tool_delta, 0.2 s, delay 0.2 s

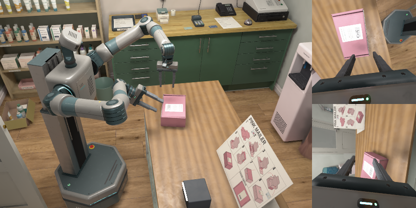R 4 1008 1214, 86 50 -7, -50 86 4, 70. L 63 1003 1417, 0 100 0, -100 0 9, 70. Base. Camera 1192, -1 63 77, 100 1 0

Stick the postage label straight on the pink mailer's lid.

done
